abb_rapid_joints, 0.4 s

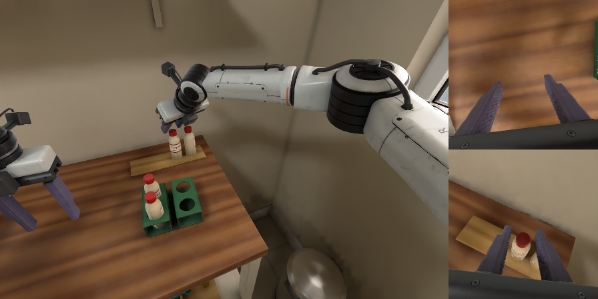R joints 97 14 -105 61 81 -43 32, 740 -36 1001, 62 26 -73, 39 -92 0, 40. L joints 103 45 -102 92 -81 87 -133, 501 246 968, 0 0 -100, 2 -100 0, 71. Torso joints 370. Base. Camera 152 -26 1351, 75 -24 -62, -31 -95 0
T_ROB_R: MoveAbsJ [97.4,14.5,-105.1,61.0,81.5,-43.4,31.8], vmax, fine, tool0;
T_ROB_R: g_MoveTo 39.6;
T_ROB_L: MoveAbsJ [102.6,45.1,-102.0,92.1,-81.3,86.7,-133.2], vmax, fine, tool0;
T_ROB_L: g_MoveTo 70.7;
Set_torso [369.7];
Set_base [0.0,0.0,0.0];

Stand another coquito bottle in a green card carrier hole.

T_ROB_R: MoveAbsJ [95.2,14.5,-105.7,61.0,79.2,-41.5,33.2], vmax, fine, tool0;
T_ROB_L: g_MoveTo 70.1;
Set_base [0.1,0.0,0.0];
